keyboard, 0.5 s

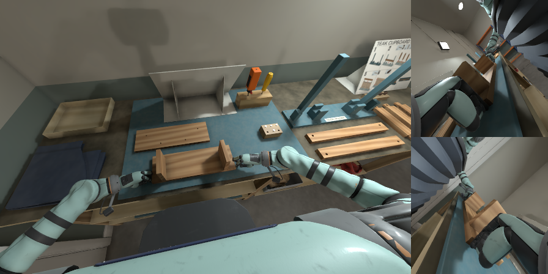R 138 573 237, -53 85 7, -84 -53 11, 0, tips 18 36 68, 17 29 99, 5 37 62. L -216 575 173, 47 85 25, -75 53 -40, 0, tips 18 -36 68, 16 -31 101, 5 -36 63. Base. Head -10 52. Camera 596, 1 83 56, 100 -1 0

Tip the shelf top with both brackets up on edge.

R> d1 index -1 8 1 L> d2 w1 index -1 -5 0
